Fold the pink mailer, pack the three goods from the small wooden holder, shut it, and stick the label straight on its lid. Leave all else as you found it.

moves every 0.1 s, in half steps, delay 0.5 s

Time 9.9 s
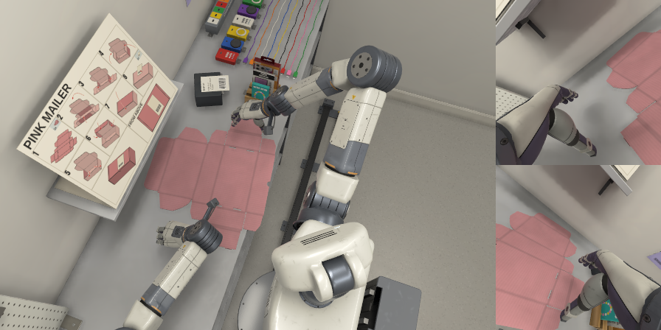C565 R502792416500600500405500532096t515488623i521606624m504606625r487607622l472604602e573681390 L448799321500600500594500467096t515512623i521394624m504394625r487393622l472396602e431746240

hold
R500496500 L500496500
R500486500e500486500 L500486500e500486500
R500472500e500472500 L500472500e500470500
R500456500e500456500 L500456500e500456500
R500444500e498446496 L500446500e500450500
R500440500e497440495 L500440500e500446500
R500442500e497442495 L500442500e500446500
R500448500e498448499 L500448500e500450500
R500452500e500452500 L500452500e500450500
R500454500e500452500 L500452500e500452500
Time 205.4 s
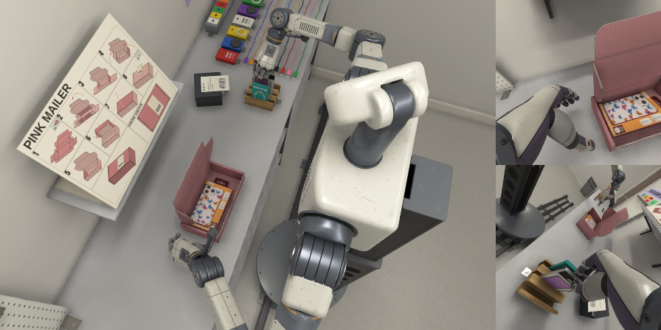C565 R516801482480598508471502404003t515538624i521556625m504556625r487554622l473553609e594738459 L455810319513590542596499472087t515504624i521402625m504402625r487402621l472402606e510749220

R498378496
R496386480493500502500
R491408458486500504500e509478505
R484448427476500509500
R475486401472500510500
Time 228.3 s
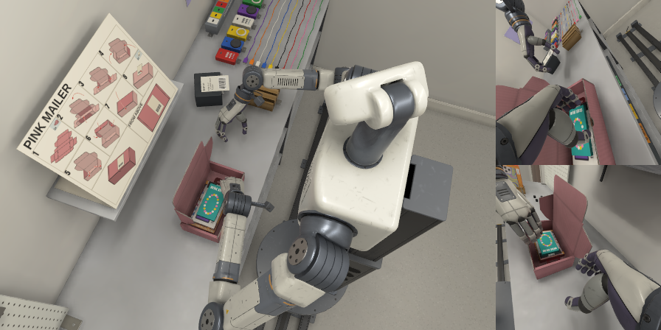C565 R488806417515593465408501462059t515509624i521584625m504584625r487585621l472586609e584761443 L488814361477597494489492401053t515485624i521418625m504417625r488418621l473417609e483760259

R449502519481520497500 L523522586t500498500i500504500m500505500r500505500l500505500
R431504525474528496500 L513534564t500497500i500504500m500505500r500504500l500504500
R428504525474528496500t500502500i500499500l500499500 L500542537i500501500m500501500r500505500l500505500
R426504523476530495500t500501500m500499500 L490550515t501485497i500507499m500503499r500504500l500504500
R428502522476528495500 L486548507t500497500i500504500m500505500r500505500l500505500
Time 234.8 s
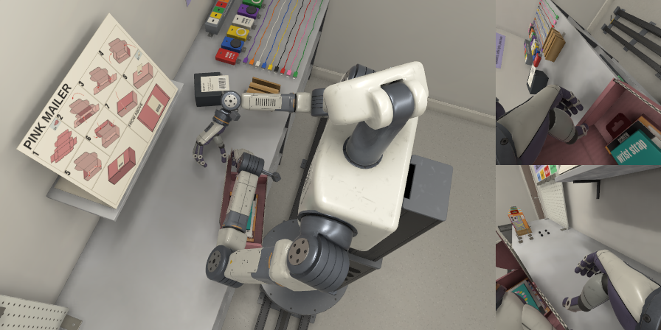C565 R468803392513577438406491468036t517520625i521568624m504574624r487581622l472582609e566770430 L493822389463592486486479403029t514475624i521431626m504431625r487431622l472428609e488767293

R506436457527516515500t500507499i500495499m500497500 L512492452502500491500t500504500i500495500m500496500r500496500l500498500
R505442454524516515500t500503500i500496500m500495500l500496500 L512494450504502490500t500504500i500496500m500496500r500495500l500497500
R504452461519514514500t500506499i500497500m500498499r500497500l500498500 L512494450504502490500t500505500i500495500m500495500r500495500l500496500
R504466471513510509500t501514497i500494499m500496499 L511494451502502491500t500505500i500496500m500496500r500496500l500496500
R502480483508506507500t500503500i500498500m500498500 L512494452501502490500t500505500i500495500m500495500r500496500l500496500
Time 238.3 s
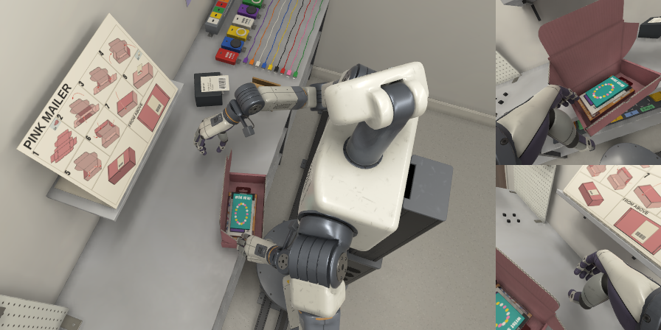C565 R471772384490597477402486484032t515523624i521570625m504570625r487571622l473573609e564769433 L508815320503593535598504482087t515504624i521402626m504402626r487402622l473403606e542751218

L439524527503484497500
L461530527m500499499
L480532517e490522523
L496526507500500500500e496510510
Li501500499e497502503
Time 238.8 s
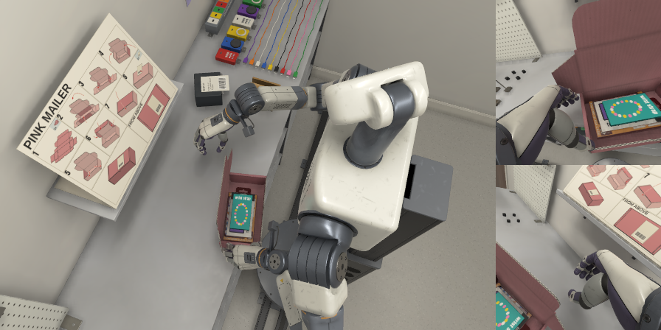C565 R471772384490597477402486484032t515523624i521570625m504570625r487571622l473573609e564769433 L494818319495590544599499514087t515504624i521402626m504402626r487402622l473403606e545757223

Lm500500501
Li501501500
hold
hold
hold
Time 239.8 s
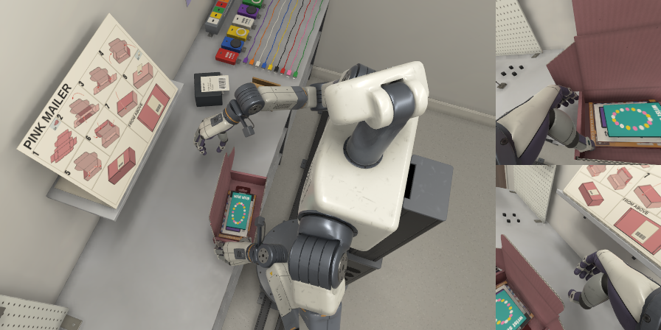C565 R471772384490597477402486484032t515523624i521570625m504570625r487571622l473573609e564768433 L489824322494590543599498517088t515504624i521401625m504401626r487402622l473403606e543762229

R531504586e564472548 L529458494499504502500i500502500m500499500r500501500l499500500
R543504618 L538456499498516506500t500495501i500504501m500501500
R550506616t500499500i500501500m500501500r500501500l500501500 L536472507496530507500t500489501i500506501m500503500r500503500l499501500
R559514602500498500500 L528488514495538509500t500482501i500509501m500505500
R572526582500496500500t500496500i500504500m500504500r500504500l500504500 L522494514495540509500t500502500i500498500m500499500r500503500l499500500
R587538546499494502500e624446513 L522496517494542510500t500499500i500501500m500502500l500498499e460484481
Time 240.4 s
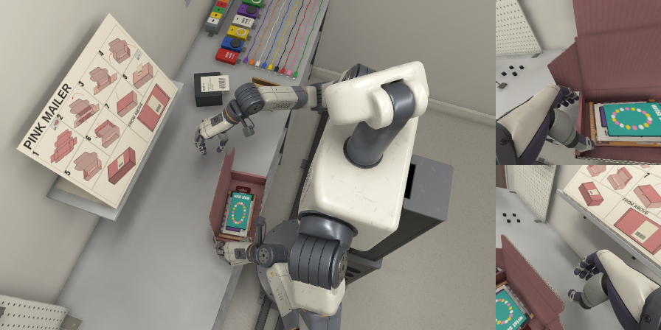C565 R472772388490597477402486484032t515523624i521570625m504570625r487571622l473573609e569766437 L490822322494590544599498516087t515504624i521403625m504401626r487402622l473403606e544760227

R599546514497492503500t501495500i500505500m500505500r500505500l500505500e627452491 L525496517494542510500t500508499i500495499m500499500r500503500l500499500e458484484
R601554490496490505500e620458475 L524494515495542512500t500495500i500502500m501502500e459486486
R596558475496490505500t500495500i500505500m500505500r500505500l500505500 L524496515496540510500t501484499i500507500m501505499r500503500l499500500e462488488
R582566455499488504500t500496500 L522496517495540509500t501471497i500515500m501508499
R569572436500488506500t500495500i500505500m500505500r500505500l500504500 L521500518494540510500t502471494i500517499m500510499r500503500l500503501
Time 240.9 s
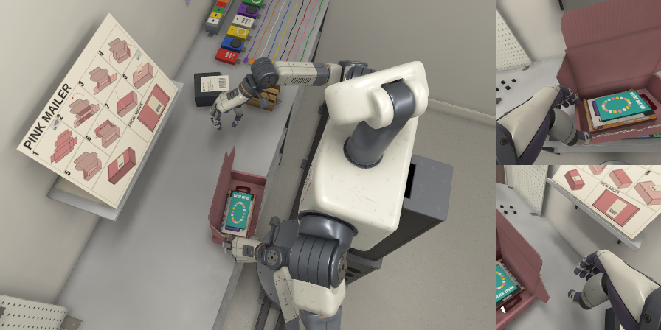C565 R486776411490597477403486483037t514521624i521573625m504573625r487573622l473575609e594753448 L498817324499591541600505492074t515495626i521408626m504404626r487405622l473407608e539756222

R555574418502486507500l500503500 L518508519494540513500t499514499i500496499m500502500l500502501
R548574409502486507500t500496500i500504500m500504500r500504500l500504500 L516518522494538516500t499522502i500493500m500502501r500505500l500504501
R540574405505484507500t500497500 L510532525493536520500i500492500m500500501r500503500
R535574405505486507500t500497500i500502500m500502500r500503500l500502500 L503544527494532522500t500506500i500499500m500502500r500503500l500503500
R518574404503488505500 L490548526496526520500i500501500l500501500
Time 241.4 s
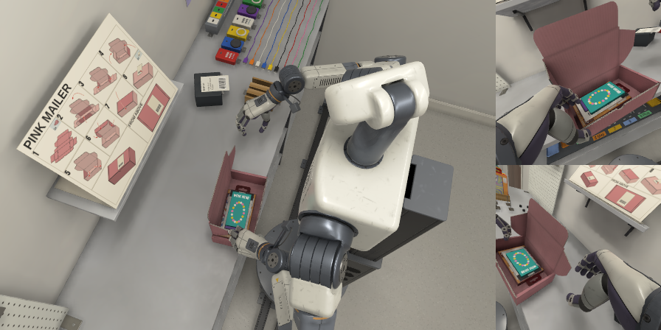C565 R507789407488596474405482475050t515515624i521579625m504579625r487580622l473582609e618746440 L504816328504593536591512459045t516475624i521419626m504411625r487409622l472407608e530753219

R496570404m500501500e491560416 L482540521497518516500
R475570404500496503500e474570405 L484526512498510509500r500501500
R464568413e464566410
R465568443e461548445 L499502502500502500500
R469562478e462534477 L497500503
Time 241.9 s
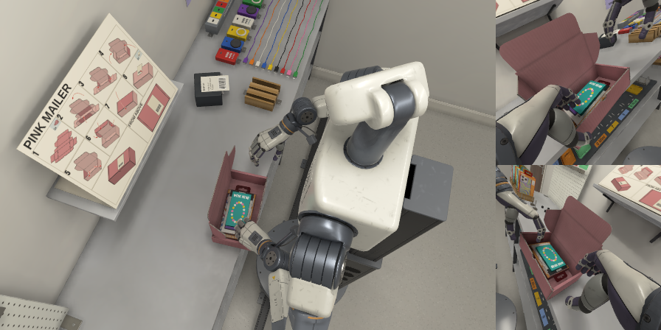C565 R518806386486596475410477464059t515510624i521584625m504584625r487585622l473587609e624752426 L506822333499595530572521434062t515491625i521414626m504415625r487414622l473413609e526757223

R466542505500502500500 L481498507500502500500
R461518514498504499500 L463500512500504500500
R454502516500506500500 L447500515500506500500
R454500516500508500500 L443500517500508500500
R454500516500508500500 L443500517500508500500t499499500e442496515
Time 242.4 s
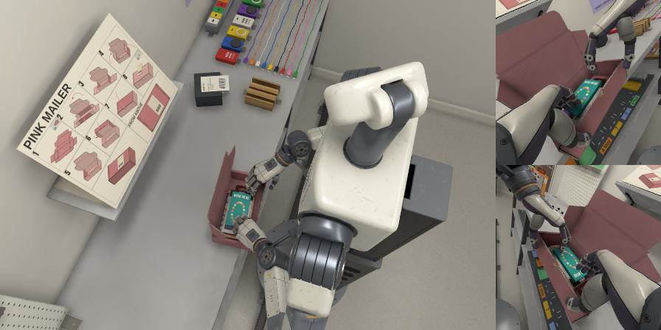C565 R512823367485596475411476461060t515509624i521584625m504585625r487585622l473587609e616765409 L503827335496596529566524429061t515491624i521415626m504415625r487415622l473413609e524759225

R454500516500508500500 L445500518500506500500e443494517
R454500516500508500500 L447500518500506500500t499498500e445492518
R454500516500508500500 L447500518500506500500t499498500
R454500516500508500500 L446500516500508500500
R456500514500506500500t499501500 L447500518500508500500t499498500
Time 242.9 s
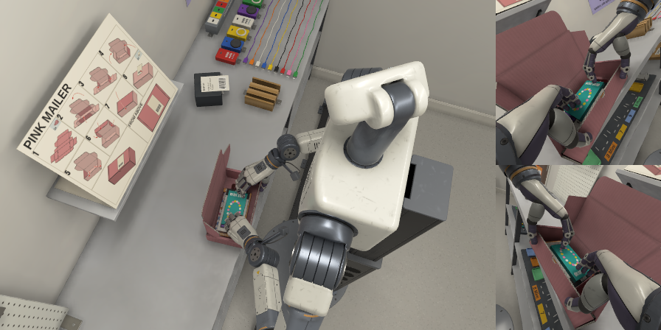C565 R502827370484596476409476465061t515509624i521584625m504585625r487585622l473587609e609770408 L494827338498596529563524427062t516492624i521415626m504415625r487415622l473413609e514759228

R463500512500506500500 L453498515t499498500
R471500509 L465498512500504500500
R482498505 L479500506t499498500
R492498503 L492500503500502500500
hold
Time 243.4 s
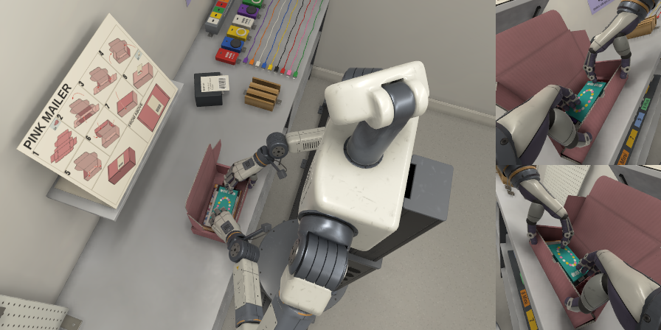C565 R492827374483596476407476471061t515508624i521584625m504585625r487585622l473587609e601774405 L482827342499596529559524423062t515492624i521415626m504415625r487415622l473413609e502757232

L499500502
hold
hold
hold
hold
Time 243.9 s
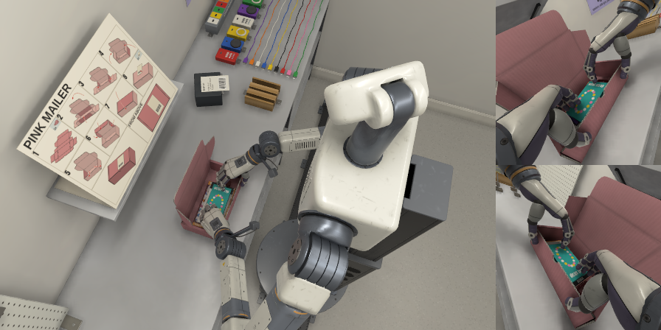C565 R486826375482596477407476473060t515509624i521584625m504585625r487585622l473587609e597775405 L476827344500596529557524422060t515491624i521415626m504415625r487415622l473413609e497756234

Le524514497
Le548526497
Le562534499
R500500500 Le564532503
Lt501500500e566530507
Rt501500500 Lt501501500e567530511
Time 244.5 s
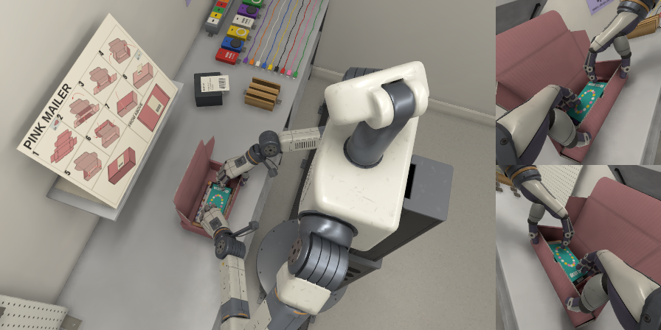C565 R486826375482596477407476473060t515509624i521584625m504585625r487585622l473587609e597775405 L475827344500596529557524421060t514491624i521415626m504415625r487415622l473413609e498756234

Le571532516
Le572532521
Le575532526
Le577530533
Le581530541
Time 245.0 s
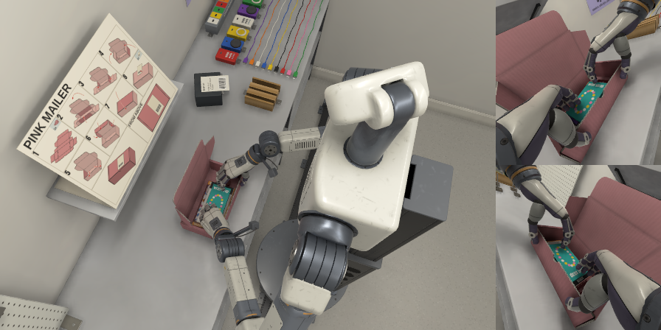C565 R486826375482596477407476473060t515509624i521584625m504585625r487585622l473587609e597775405 L475826344500596529557524422060t515491624i521415626m504415625r487415622l473413609e513764235

Le584530550
Le573524547
hold
hold
L500500500
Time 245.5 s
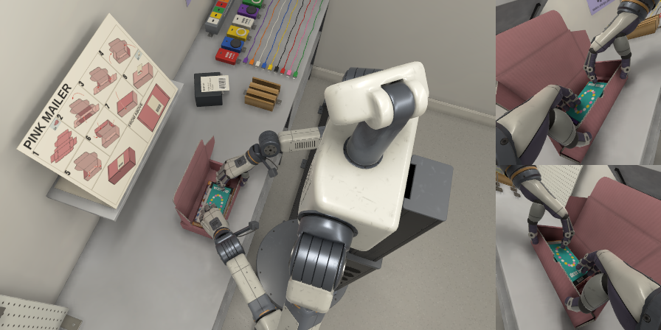C565 R486826375482596477407476473060t515509624i521584625m504585625r487585622l473587609e597775405 L475827344500596530557524422061t515491624i521415626m504415625r487415622l473413609e530771242

hold
hold
R511466496500502500500 L510466498500502500500e511496494
R516434490502500501500t500502500i500499500r500498500l500498500 L516434490501502498500t500498500l500501500e517490483
R508422473507490501500t500506500i500496500m500498500 L506418466506498490500t500499500m500501500e506480460
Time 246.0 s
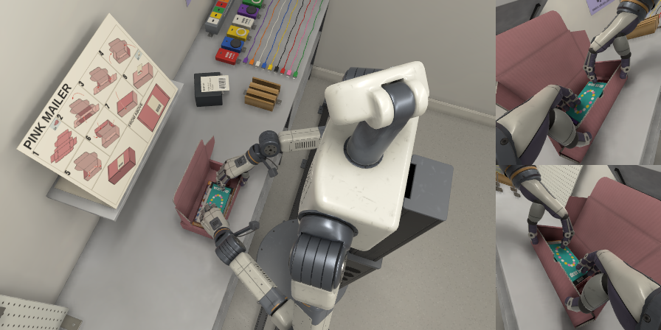C565 R486826375482596477407476473060t515509624i521584625m504585625r487585622l473587609e597775405 L475827344500596529557524422061t515491624i521415626m504415625r487415622l473413609e539774248

R491440452514478499500t500503500i500497500m500497500r500497500l500497500 L490434438510492477500t500499500m499500500r500501500
R477464435518466500500t500507500i500496500 L473454415513488466500i500501500m500501500
R471482427521462500500t500501500i500498500m500496500r500497500l500497500e434520493 L467474404514488462500t500499500i500500499r500501500l500501500
R472494425521460500500t500505500i500497500m500498500 L464484402516486461500t500494500i500502500m500501500r500501500
R474496424521462500500t500501500m500496500r500496500l500497500 L458486408516486461500t500499500i500501500r500501500e464448434
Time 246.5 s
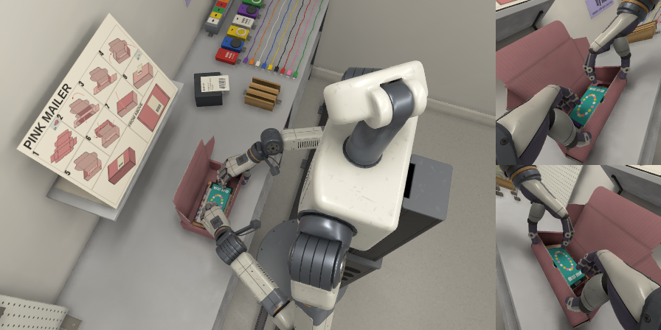C565 R488817374482596478407476471057t515511624i521583625m504584625r487584622l473585609e600775403 L477817342502595530557524422060t515490624i521415626m504415625r487415622l473413609e541772245

R475496425520460501500t500505500i500497500m500499500e419512501 L436486434516486463500m500501500
R474498427520460504500t499500500m500497500r500497500l500497500e410506517 L410488464513486466500m500501500
R471502430517458504500t500505499i500497500e406500529 L385490501511488475500
R470506434516458506500t499500500m500497500r500497500l500498500e400492535 L379494527508490478500
R470508434513458506500t500505500i500498500m500499500e405490521 L377496541507490482500
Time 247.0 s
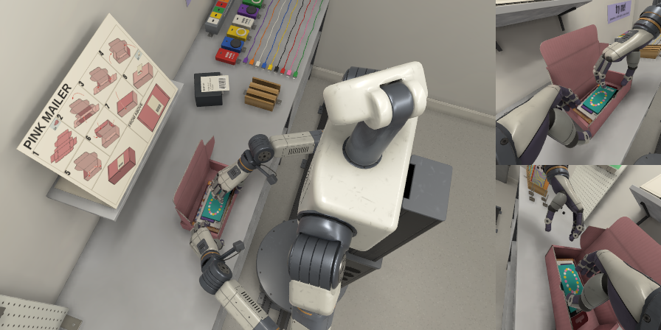C565 R483812358487599490420483443047t516517624i521578625m504579625r487580622l473581609e585779402 L471810322524587542571514431055t515487624i521417625m504416625r487416622l473415609e533760226

R471508435511458509500t500500501m500497500r500497500l500498500 L384496545507490482500
R471508433509458511500t500504500i500498500m500498500 L417496550512490484500
R471510435509458511500t500499500m500497500r500498500l500497500 L460498555514492483500
R470514437511458509500t500504499i500498500m500499500 L503502548515494486500
R473520442509462508500t500499500i500499500m500499500 L524502537511496491500
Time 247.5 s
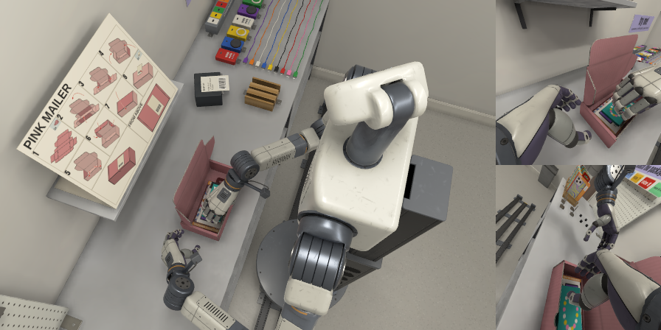C565 R476813342485599500444491418040t515520624i521575625m504576625r487576622l473578609e563779407 L447807321538576553579504438057t515489624i521417625m504417625r487416622l473415609e514764234

R482530460506474505500 L525502520507498495500
R493540481 L516500509
R500540497
R502534501499500502500
R502528504
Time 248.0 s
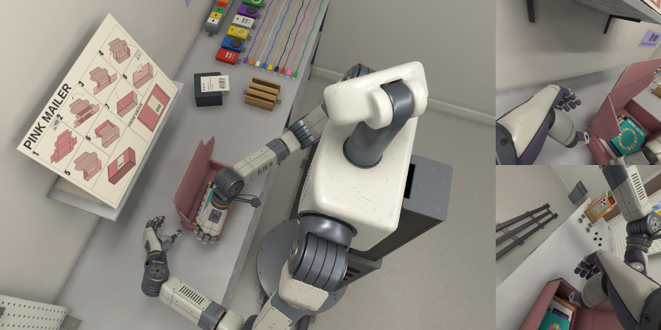C565 R469816327477597502475496403034t515523624i521572625m504573625r487573622l473575609e545776402 L438807333543565562582500443057t515489624i521417625m504417625r487416622l473415609e506768246

L497502500501500498500
Rt504500501 L496504499
R497524503
Rt505500501
hold
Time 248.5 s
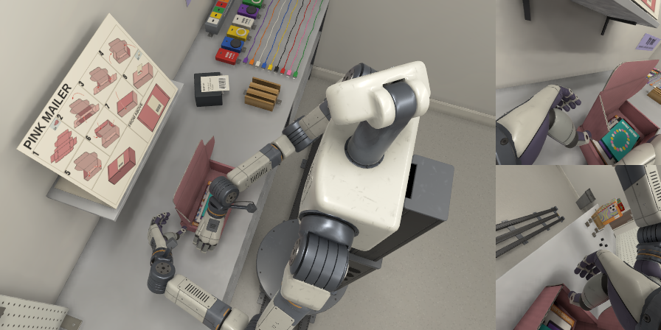C565 R468821324474597502480497402036t512521624i521572625m504573625r487573622l473575609e543776401 L441806334543565563582500443057t515489624i521417625m504417625r487416622l473415609e508768246

Rt506500501
Rt507499502 L493504499
hold
Rt508499502
hold
Rt509499501
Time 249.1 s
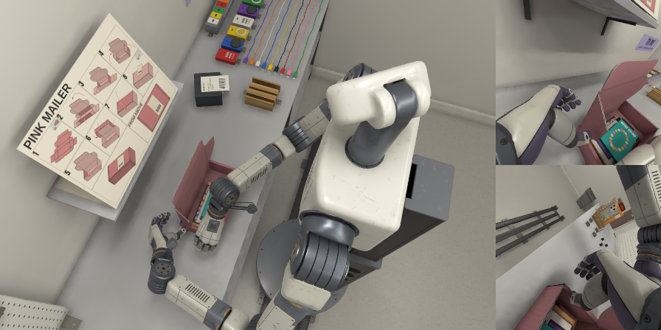C565 R468821324474597503480497402036t512522624i521572625m504573625r487573622l473575609e543776400 L441807334544564563582500443057t515489624i521417625m504417625r487416622l473415609e508769246

R500526506
Rt509499501 L505502510501498498500t500497500i500501500r500502500l500502500
Rt509499501 L523502528504496495500t500492500i500504500m500502500
Rt509499501 L536502544505496494500t500499500i500501500m500501500r500504500l500504500
Rt510499501 L530502542504496495500t501489499i500507500m500504500
L516502533501494498500t502480496i500512499m500507499r500505500l500505500
L506502524t503468491i500518497m500511498
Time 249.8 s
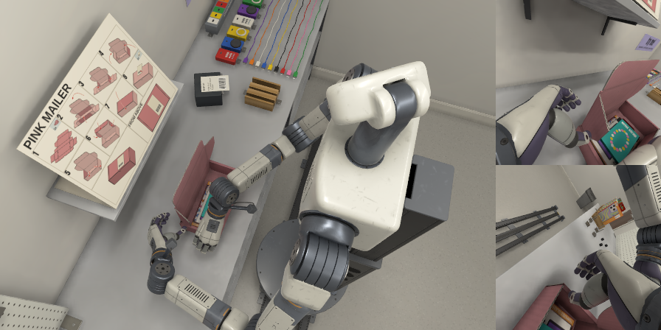C565 R468821324474597503480497402036t513521624i521572625m504573625r487573622l473575609e543776400 L440807334543564563582500443056t515488624i521417625m504417625r487417622l473415609e508769247

L503502521500494500500t502476493m500509498r500507500l500506500
L501502517t501493499m500507500r500509500l499508500
Rt510499500 L501502517500496500500i500508498
L500502516500496500500i500507499m500504500r500505500l500505500
L497502516t501494498i500507499m500504499r500504500l500504500
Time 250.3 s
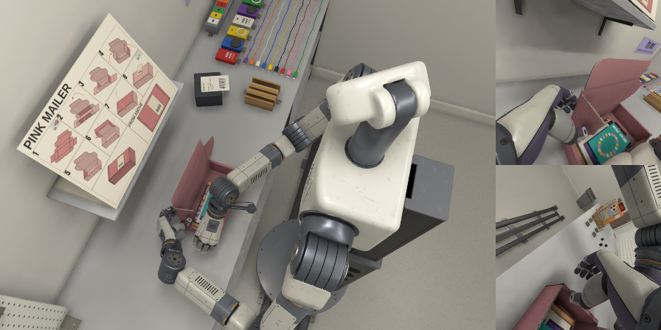C565 R467821324474596503480497402036t514521624i521572625m504573625r487573622l473575609e543776400 L447807343542561567585499447025t516467621i521430625m504425624r487423622l473421609e512771249

Rt510499501 L498502514501496498500i500504500
L497502513t502485494i500508498m500504499
Rt511499501 L496502510500496500500i500508498
L495502509500496500500t503487495i500509497
L496502510500496500500t503483493i499514495m500506499r500503500l500503500
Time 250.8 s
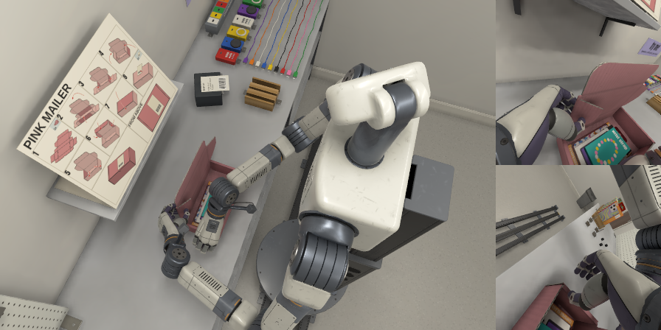C565 R467821324474597503480498402037t514521624i521572625m504573625r487573622l473575609e543776400 L447807346540562568587500450011t515462621i521438623m504434624r487433622l472431609e513772251

Rt511500501 L496502510t503482493i499515495m500506499r500505500l500505500
Li499517494m500506499r500505500l500505500
Lt503485494i500516495r500504500l500504500
Lt502488495i501512496m500504499r500503500l500503500
Rt511500501 Lt502492497i501509497m500502499
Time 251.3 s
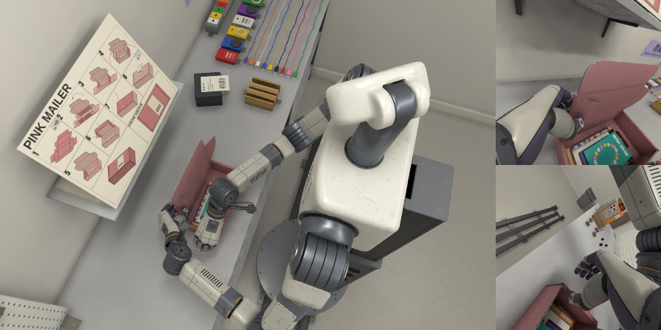C565 R467821324474596503480498402037t515521624i521572625m504573625r487573622l473575609e543776400 L446807348538561570588500453002t516456619i521439623m504439622r488435622l472433609e513773252

Lt501497500i500506498m500501500
Lt500501501i500504499m501500500
Lt500503501i500503499m500499500
Rt511500501 Lt500502501i500503500m500500501r500502500l500502500
Li500502500m500499501
Lt501502501i500500501m500499501r500501500
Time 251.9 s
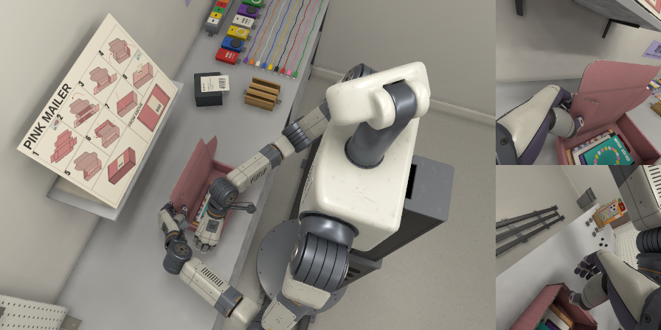C565 R467821324474596503480498402037t515521624i521572625m504573625r487573622l473575609e543776400 L446806348537561570588500453002t515457621i521440624m504440623r487441622l472439609e513773252

Lr500501500
Lt501500500
L498504499t500499500
L501504498r500500499
Rt510500501 L504504495500502500500t500501500i500498500m500498500r500498500l500498500
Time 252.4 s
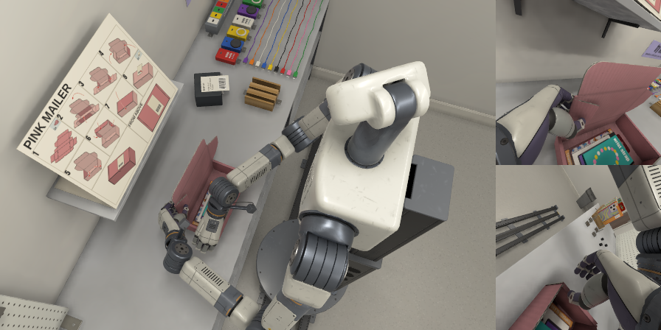C565 R467821324474596503480497402036t515521624i521572625m504573625r487573622l473575609e543776400 L446807349537561570588500453007t515463623i521441624m504440624r487443622l472441609e513773252

L504502495t500503500i500496500m500496500r500496500l500496500
L504502493498504499500t500500499i500499500m500499500r500499500l500499500
L504502493498504499500t500501500i500499500m500498500r500498500l500498500
L502502491t500510500i500491499m500491500r500488500l499487500
L502502489500504500500t500513500i500489499r500487499l500487500
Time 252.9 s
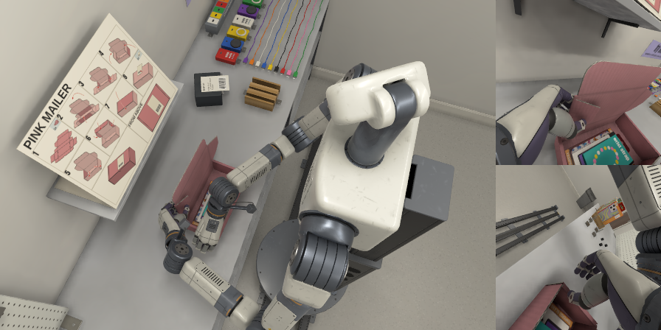C565 R467821324474596503480497402036t515521624i521572625m504573625r487573622l473575609e543776400 L446807349537561570588500453010t515465624i521440625m504439625r487443622l472441609e514773252

L499500486499504502500t501513500i500490500m500493501r501488499l500489500
L498500485497504503500t501512500m500495501r500493500l500493500
Rt510500500 L495500482496504502500t501512500i500495501m500494501r500494500l500493500
L493502478496504502500t501508500i500497500m500495500
L485500471493504505500t500503500i500495500m500494500r500495500l500494500
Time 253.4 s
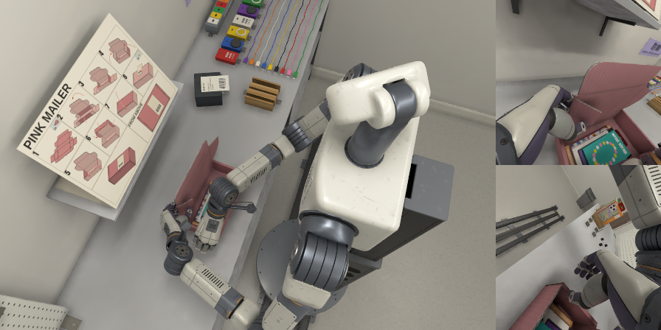C565 R467821324474596503480497402036t515521625i521572625m504573625r487573622l473575609e543776400 L448807347539562568587499450026t514473624i521432625m504431625r487433622l472431609e514772250

L475500462489506506500t500498501l500496500
L470500458488506508500t500499500i500496500m500496500r500497500l500497500
L471500464489504506500i500498500r500498500
Rt509500501 L481502476493502505500l500499500
L488502487496502502500
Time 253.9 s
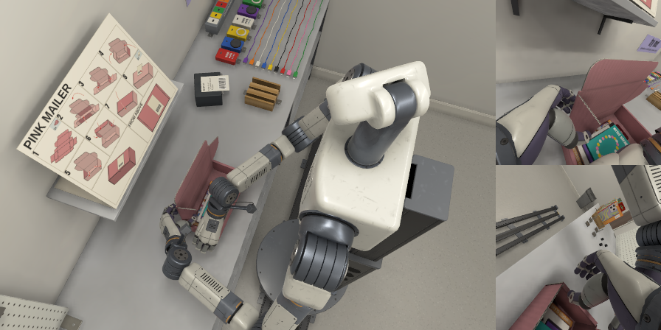C565 R467821324474596503480497402036t515521624i521572625m504573625r487573622l473575609e543776400 L448807343540564565585500447053t515490624i521422625m504422626r487421621l472419609e513771247

L492502493
hold
hold
hold
R506496505498506496500t508500501
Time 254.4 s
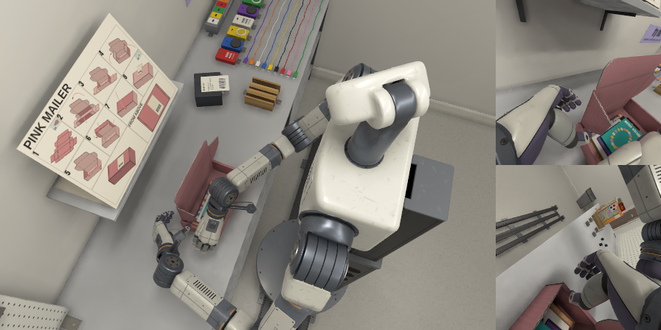C565 R467821324474597503480497402036t515521624i521572625m504573625r487573622l473575609e543776400 L443807335539571558583500445057t515489624i521418625m504418625r487417622l472415609e509768244

R512468511498512496500t508499501i500501500m500501500r500501500l499501500
R535450530494516495500
R555444556492518493500t497497500i500503500m500503500r500503500l500503500
R567462588489524488500t493498499m500502500r500502500e583506559
R561476606488532484500t493496499i500504500m500504500r500504500l500504500 L508500499499502502500t500498500m500501500r500502500l500502500
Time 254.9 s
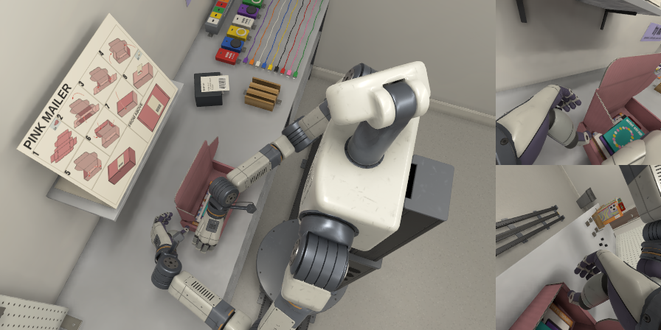C565 R468821324475597503480498402035t516522624i521572625m504573625r487573622l473575609e543776400 L442807334539571558583500444057t515489624i521418625m504417625r487417622l472415609e509768244

R553490615486538480500 L534502482494512510500t500493500i500503500m500502500
R549494614487538478500t499496500i500504500m500504500r500504500l500504500 L564504463489522519500t500495500i500505500m500505500r500505500l500504500
R549494614487536478500m500502500 L584504449485530524500t500489499i500506499m500504499
R548494616486536480500t500497500i500503500m500502500r500503500l500503500 L590502448485532524500t500497500i500504500m500504500r500504500l500504500
R541494618485536481500 L589502456486532525500t500495500i500503500m500502500r500503500l500503500
